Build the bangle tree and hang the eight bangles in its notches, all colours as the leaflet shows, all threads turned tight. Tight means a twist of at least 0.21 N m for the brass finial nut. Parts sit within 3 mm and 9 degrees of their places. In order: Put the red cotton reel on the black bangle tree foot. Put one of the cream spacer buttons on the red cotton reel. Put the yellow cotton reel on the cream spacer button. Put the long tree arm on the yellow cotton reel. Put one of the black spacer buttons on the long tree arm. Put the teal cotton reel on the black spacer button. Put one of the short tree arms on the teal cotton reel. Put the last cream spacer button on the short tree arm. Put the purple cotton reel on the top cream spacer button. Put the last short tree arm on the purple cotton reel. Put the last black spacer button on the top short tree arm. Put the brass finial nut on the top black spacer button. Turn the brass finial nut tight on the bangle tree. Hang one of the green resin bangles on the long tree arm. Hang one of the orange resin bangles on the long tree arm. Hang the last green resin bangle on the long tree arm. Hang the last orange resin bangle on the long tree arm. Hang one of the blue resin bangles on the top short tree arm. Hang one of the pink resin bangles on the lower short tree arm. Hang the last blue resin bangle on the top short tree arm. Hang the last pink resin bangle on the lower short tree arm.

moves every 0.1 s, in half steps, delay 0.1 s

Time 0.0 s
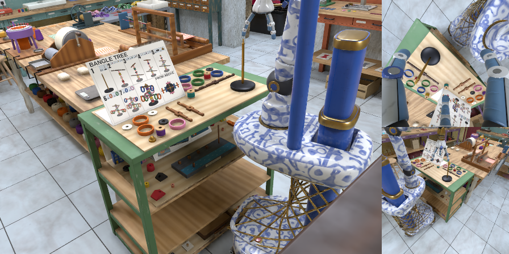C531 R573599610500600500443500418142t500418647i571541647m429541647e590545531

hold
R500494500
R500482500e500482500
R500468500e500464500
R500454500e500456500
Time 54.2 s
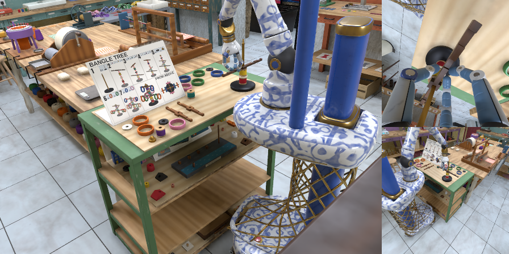C531 R545646629519598505438508578023t500476647i514511644m487511644e552532567

Ri505502501
Ri503501501m497501501
hold
hold
R498500503500508500500m499500500
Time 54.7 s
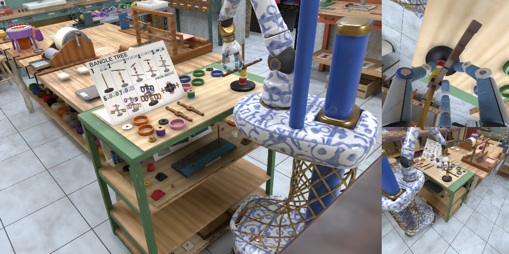C531 R545646629519598505438508578041t500471647i525514647m476514646e552532567

R497500505500514500500
R496500507500516500500
R496500507500514500500
R498500506500514500500
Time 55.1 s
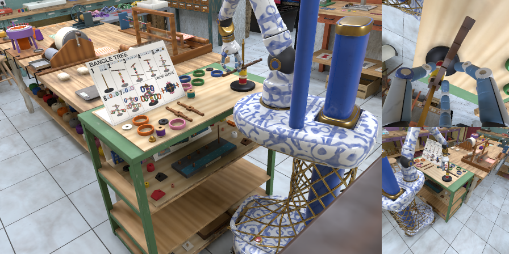C531 R544646630520598503444508583042t500471647i525515647m475514646e551533568

R498500506500514500500
hold
hold
hold
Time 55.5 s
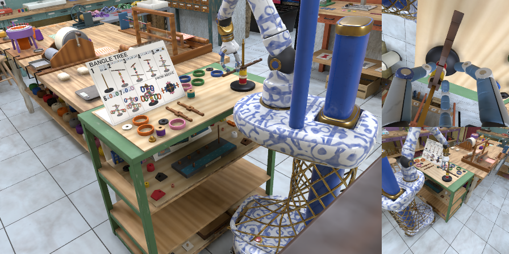C531 R544646631520598502452508587042t500471647i525515647m475514646e550534569

R499498502500504500500
R498498503500506500500
R499500502500504500500
hold
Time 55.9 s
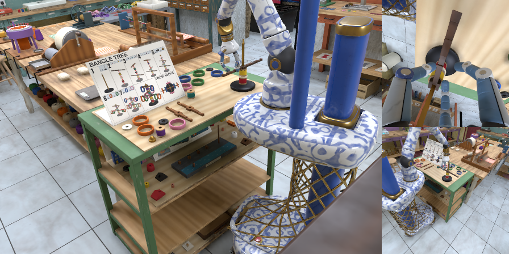C531 R543646631520598501454508588042t500471647i525515647m475514646e549534569

hold
R502500497500494500500
R503500495500490500500
R502498497500492500500
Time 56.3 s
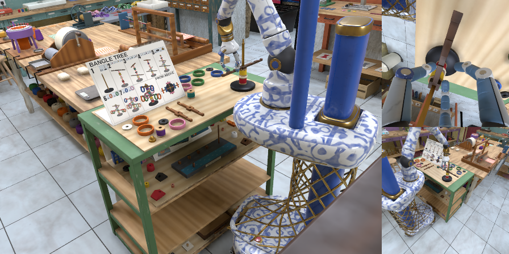C531 R543646631520598501453508588042t500471647i525515647m475514646e549534569

hold
R500500500
hold
hold
Rt500493502i507504502m493504502
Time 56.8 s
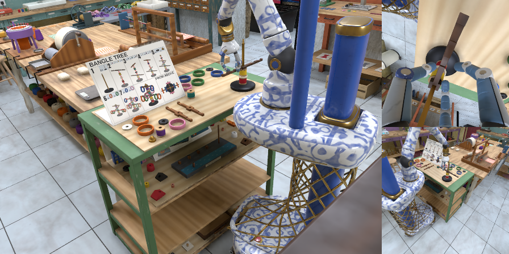C531 R544646630520598502450508586042t500471647i525515647m475514646e550534569

Rt500479504i522512505m479512505
Rt500462503i536521502m464521503
Rt500460498i538522497m464521498
Rt500470496m474515495
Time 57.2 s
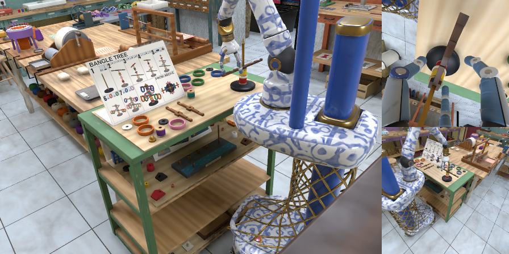C531 R544646630520598502450508586103t500441651i552530651m448530652e550534569

hold
Rt500493498
hold
hold
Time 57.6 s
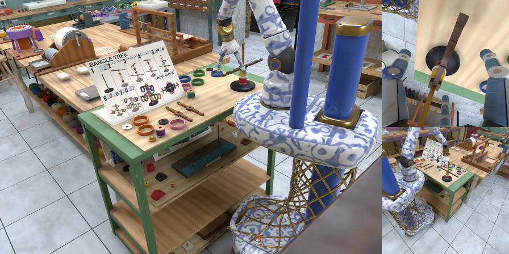C531 R544646630520598502450508586142t500419647i570541647m430541647e550534569

R489474491500498500500t500505500i498499500m502499500
R474452488500496500500t500512500i493496500m507496500
R451448509496484502500t500512500i490494500m510494500
R433464537493474503500t500509500i491494500m509495500
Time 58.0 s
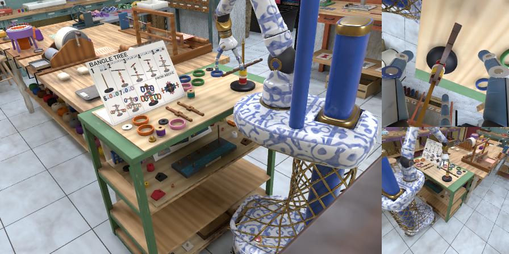C531 R540639629519598503447508585134t500427647i565538647m434538647e551532565

R421496559493468503500t500506500i491495500m509495500
R419524559494468506500t500505500i491495500m509495500
R416544526494468506500t500505500i491495500m509495500
R417552489494466506500t500506500i491495500m509495500
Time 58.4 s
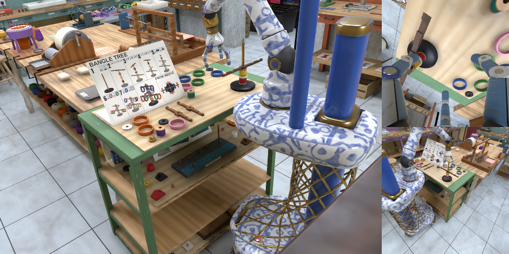C531 R523640640516599501429511570110t500435647i554531647m446531647e545538573

R418548454497466505500t500507500i491495500m509495500
R420540436497468505500t500508500i490494500m509495500
R417536437496468507500t500508500i490494499m510494499
R414534449496468507500t500508499i490494494m510494495
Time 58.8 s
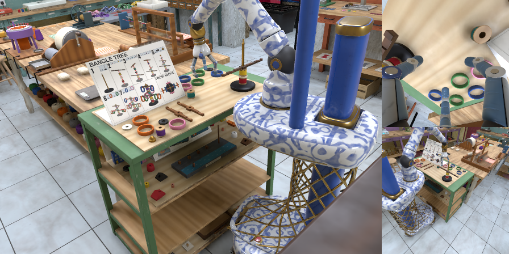C531 R505650630513599501414511550087t500444647i543525647m457525647e538543575

R426526466497474505500t500508500i496498498
R445518481498482503500t500508500i496498495m505497495
R471510493t500510494m502499497
Rt500502500i496498498m503498499
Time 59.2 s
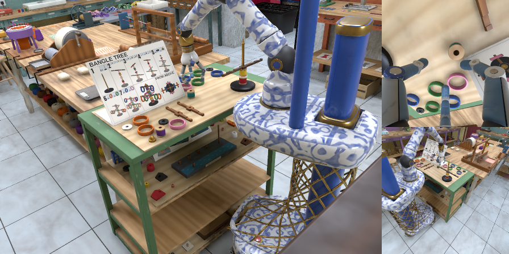C531 R491655624511599501407509534067t500455647i534520642m467519641e531547574

R500500500t500505500i492495497m507496497
Rt500503497i500500499m499500500
Rt500505497i498499499m502499499
R500498500t500506498i495497499m505497499 B500496498
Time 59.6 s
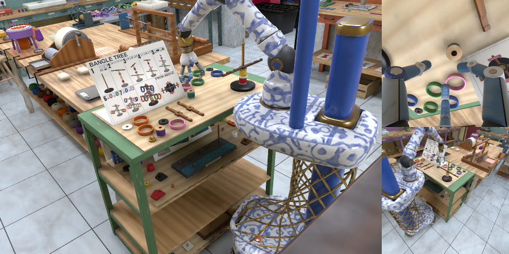C531 R490655624510599501406509534056t500461643i530517639m470517640e531548575

Rt500500498i502501500m498501500 B499488494
Ri504502501m496503501 B499479490
B499471487
Ri503502501 B498464484
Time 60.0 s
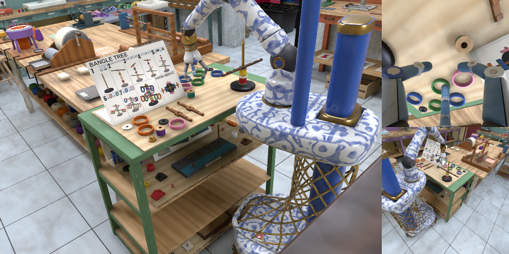C531 R496655631510599501407509536057t500462641i531518640m469518640e535548579

B497458480
Rm499500500 B497452477
B497448476
B497445475
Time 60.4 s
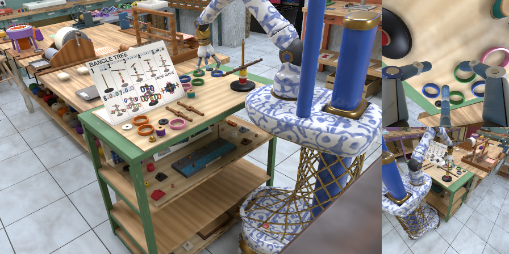C531 R515655652510599501410509542060t500462640i533519640m467519640e549548596

B496444474
B496444474
B496445474
B497447475
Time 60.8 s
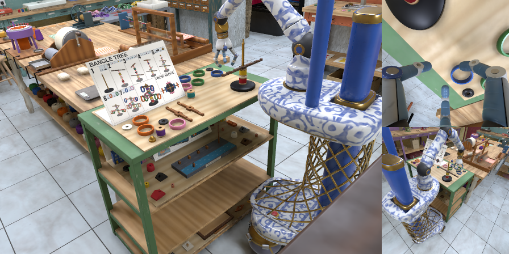C531 R540655676510599500413509549061t500462640i533519640m467519640e570548618

R500500500500498500500 B497451477
B498457480
B498463483
B498471487
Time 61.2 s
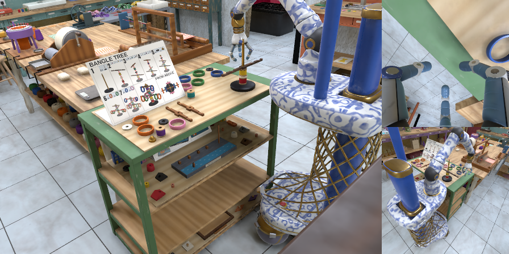C531 R563655695510600499416509554061t500462640i533519640m467519640e589548636

B499478490
B500487494
hold
hold
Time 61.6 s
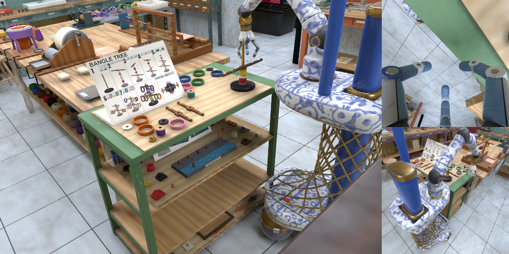C531 R572655702510600499418509556061t500462640i533519640m467519640e599548644

hold
hold
hold
hold
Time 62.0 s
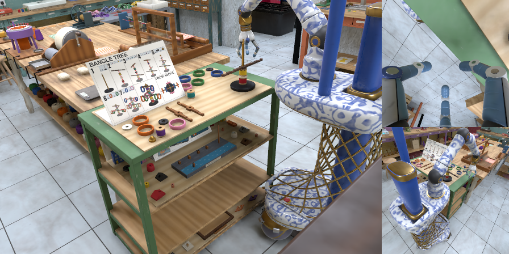C531 R572655702510599499418509556061t500462640i533519640m467519640e599548644

R473494504499490502500
R445490507499480504500
R421488509499472504500
R403488512498466506500
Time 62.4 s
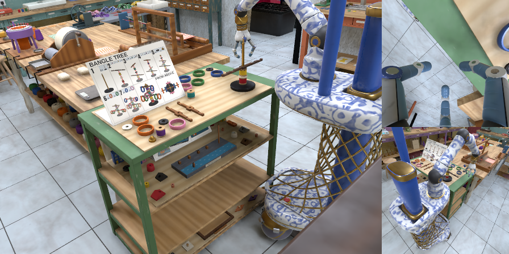C531 R564654703509600499412508547061t500462640i533519640m467519640e597550644

R396492514498464506500
R394498515498464506500
R394506513499464508500
R398514514499462508500
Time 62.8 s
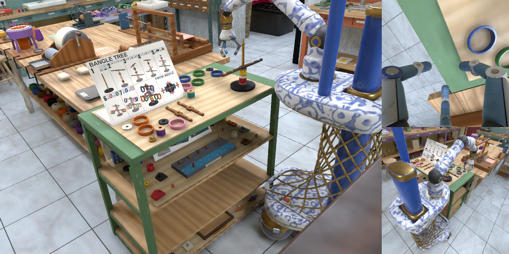C531 R541652706506600499403506522061t500462640i533519640m467519640e589560648

R403528514501462509500
R411540514502466507500
R441546507503474505500
R472546503501484504500
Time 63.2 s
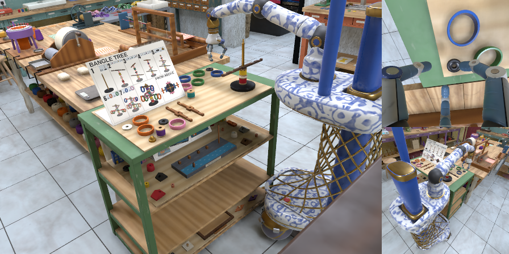C531 R521659708502600499400502496061t500462640i533519640m467519640e579581653

R491528503
R497510503501498503500
hold
hold
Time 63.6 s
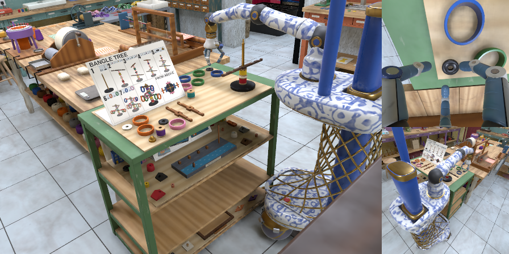C531 R519664709500600500400500491061t500462640i533519640m467519640e577588654

hold
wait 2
R502498501
hold
hold
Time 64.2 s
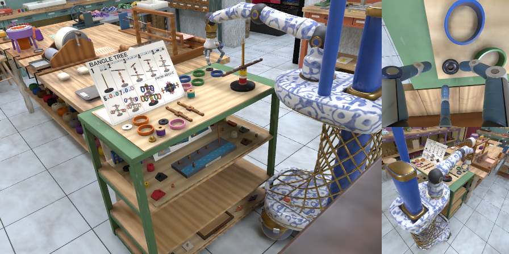C531 R519664709500600500400500491061t500462640i533519640m467519640e577588654

hold
R502518501
R502536501
R502542501
R502536501
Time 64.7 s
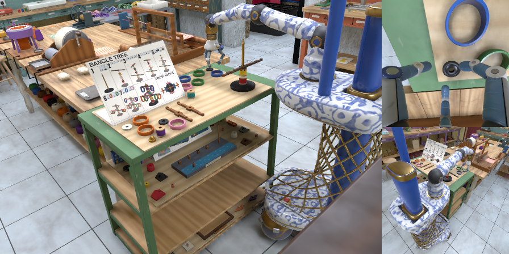C531 R519668709500600500400500491061t500462640i533519640m467519640e577589654

R502528501
R500520500
hold
hold
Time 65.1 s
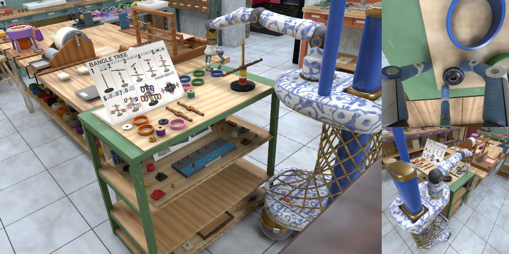C531 R520674709500600500400500491060t500462640i533519640m467519640e577592654

hold
R500506500t500504496i496497494m505497494
R500508500t500511492i491495492m510495492
R500510500t500511493i490494494m510494494
R501506498t500506498i501501500m499501500
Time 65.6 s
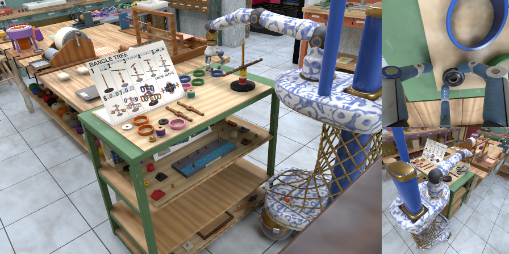C531 R520675709500600500400500491050t500466636i529516635m471516635e577593655

R499506497t500499503i499501500m501501500
Rt500499503i495499499m505499499
R497506497t500503501i490496497m510496497
Rt500506499m509496497
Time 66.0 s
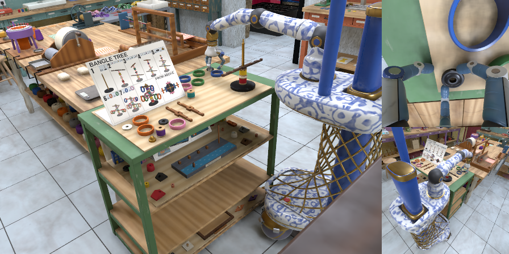C531 R520676709500600500400500490048t500467637i528515634m472515634e577593655

Ri492497497m508497497
hold
Ri492499498
Ri492500498
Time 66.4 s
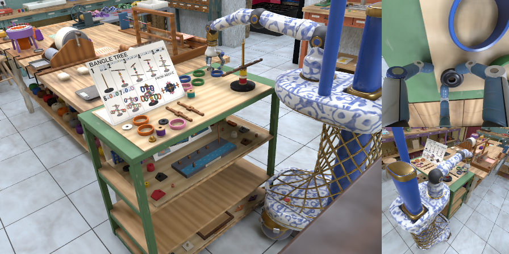C531 R520676709500600500400500490046t500467638i527513634m473513634e577593655

R497500497
R497478495500498500500
R499448489500492500500
R508420471499484502500t500500499i494499499m506499499
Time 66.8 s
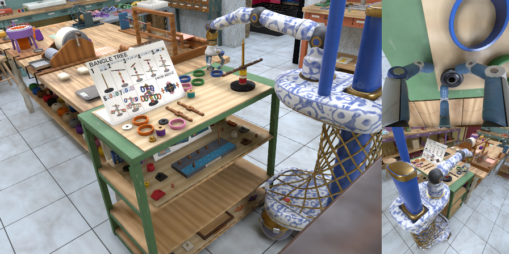C531 R520673709500600500401500489044t500470637i527513634m473513634e577592654

R521410456500476500500t500504495i493499498m507499498
R525424458500478500500t500504496i492499498m508499498
R514460477498488499500i491499497m510499498
R504490495i490499497m511499497
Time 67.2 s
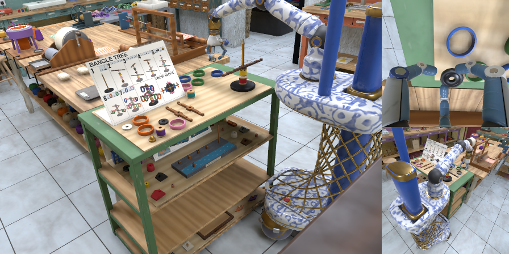C531 R524657701499600501403499474041t500474633i527513634m473513634e582571650

Ri490499496m512499496
R500500500500500500500i489498496
Ri488498495m513498495
Ri487498495m514498494
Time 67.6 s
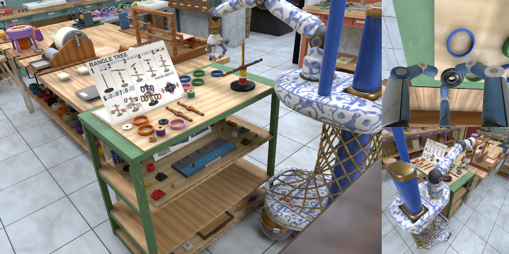C531 R524657701500600500403500474041t500475633i527513634m473513635e582570650

R504490493500496500500i486498494m515498494
R510476482500492500500i485498494m516498493
R511468479500490500500i484498493m517498492
R511472479500490500500i483498493m518498492
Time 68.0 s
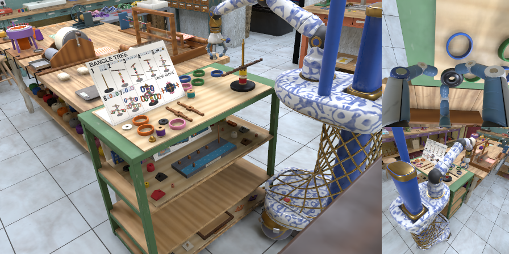C531 R525653699499600500404500470041t500475633i527513634m473513635e583567649

R517460468501486498500i482498492m518497491
R527436450501478498500m519497491
R534420436498472499500i481497491m520497490
R538420432498470499500i480497490m521497489
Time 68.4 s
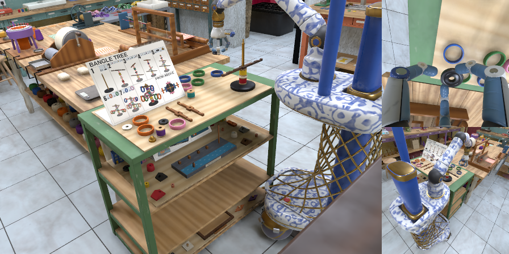C531 R530643690500600501409500458041t500475633i527513634m473513635e588555643

R538422432498470499500i479497490m522497489
R536422430498470499500i478497489m522497488
R537422428499472497500i477497489m523497488
R539424429499472497500i476497488m524497487
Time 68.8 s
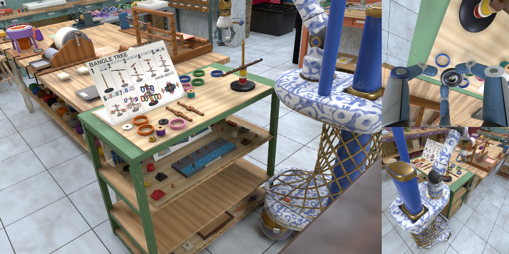C531 R538626675499600501421500439041t500475633i527513634m473513634e600540632

R539426427498470499500i476497487m525497486
R539426427498470499500i475497487
R540426425499470497500i474496486m526496485
R540428425499472497500i473496485m527496484
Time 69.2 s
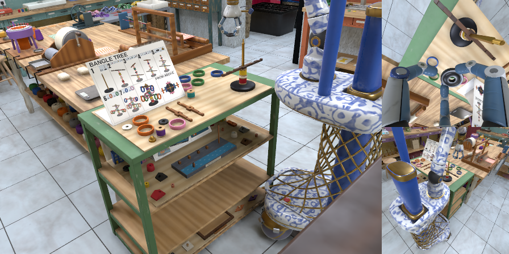C531 R546610660499600501436500423041t500475633i527513634m473513634e612529619

R542432425499472497500
R541434423498470499500i472496484m528496483
R534456436498476499500i471496483m529496482
R524486455497484497500
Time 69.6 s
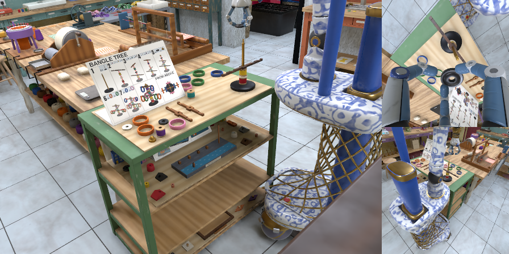C531 R555596644499600501453501412041t500475633i527513634m473513634e623523604

R511502479497492497500i470496482m530496481
Ri469496481m530495480
Ri469495480m531495479
Ri468495480m532495479
Ri468495479m532495478
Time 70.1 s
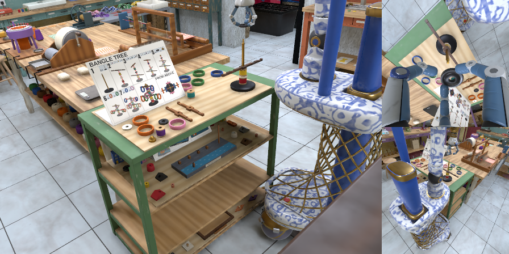C531 R557596639500600500458500409041t500475633i527513634m473513634e627523599

Ri467495478m533495478
Ri466495477m533495477
R499500497m534495477
hold
Ri465495476m535495476
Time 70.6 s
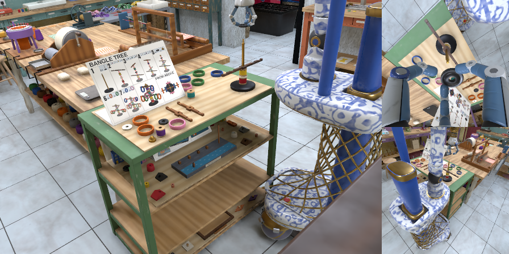C531 R557596639500600500458500409041t500475633i527513634m473513634e626523599

hold
hold
R501524504i465496476m535496476
R503548509499500502500
R503564509
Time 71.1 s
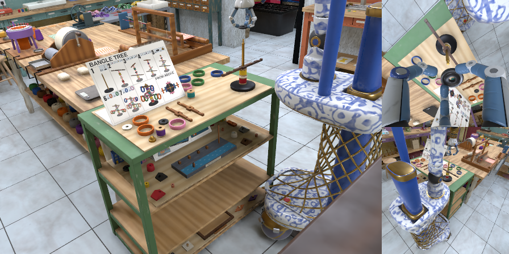C531 R557600640500600500458500409041t500475633i527514634m473513634e626523600

R503564505i464496476
R501554503
R502538501m536497476
R500532500i464497476
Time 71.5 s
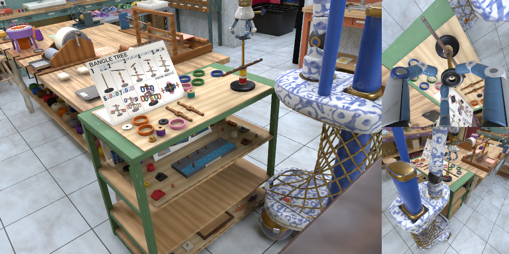C531 R557612641500600499458499409041t500475633i527514634m473513634e624523603

R500530500497500501500
R500534500490500505500
R501540503482500509500
R501546503475500513500
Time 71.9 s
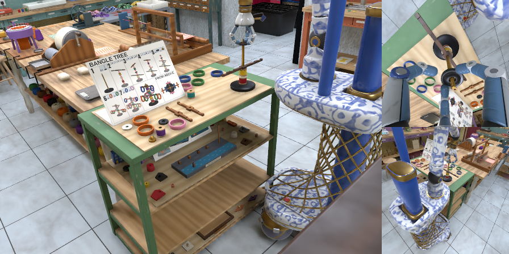C531 R557620641497600494458494409041t500475633i527514634m473514634e622524605

R501548503470500513500
R499548502468500514500m536497475
R500550500467500516500i463497475
R500552500471500516500m537498475
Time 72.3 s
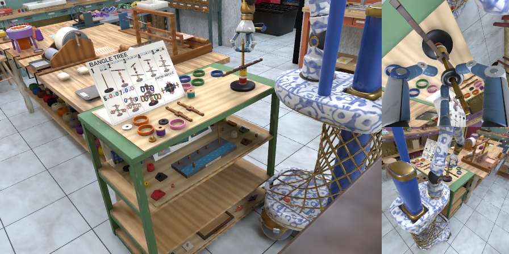C531 R557630640488595472460469414041t500475633i527514634m473514634e619526615

R499552497477500511500i463498475
R499558497487500506500
R499560497495500503500
R499548497m537498475
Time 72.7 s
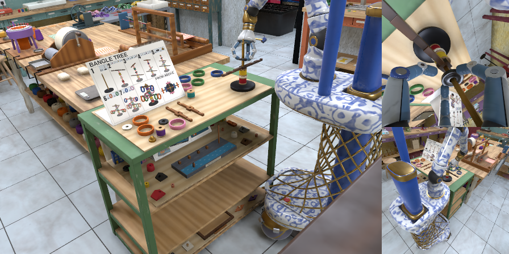C531 R557642640481589458463454419042t500475633i527516634m473514634e616531627

R499532497
hold
R499504497m537499475
hold
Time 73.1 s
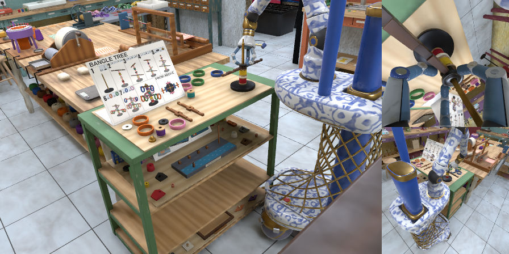C531 R557647640481589458463454419042t500475633i527517634m473514634e614534632

Ri464494476
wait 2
Ri464493476
Rt500498502i497496501m503500501
Rt500486510i507502508m494505508
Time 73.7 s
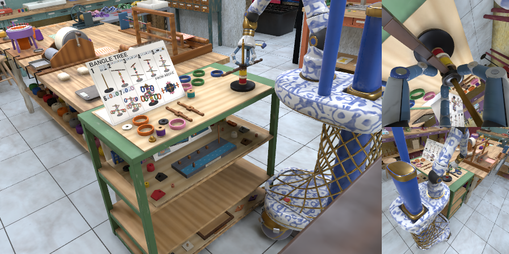C531 R557648640481589458463454419042t500475633i527517634m473514634e614534632

Rt500471514i525513514m475516514
Rt500452511i537521511m463522511
Ri534520504m465520504
Rt500477499
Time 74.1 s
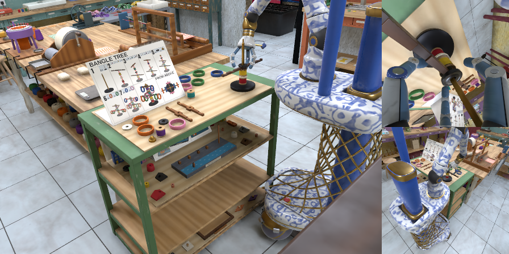C531 R557648640481589458463454419097t500444648i550528648m451528648e613534632

Rt500489498i509506498m490506498
R500500500
Ri502501499
R500486500t500510500i496497500m505497500
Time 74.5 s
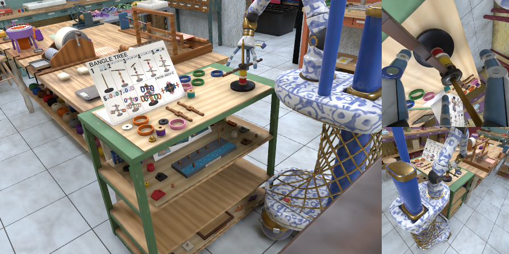C531 R557648640481589459463454419142t500419647i570541647m429541647e613534631

R500460500t500513500i491494500m510494500
R500432500500502500500t500511499i491494499m509495499
R500412500501506498500t500507499i491495499m508495499
R502404513501512498500t500506500i491495500m509495500
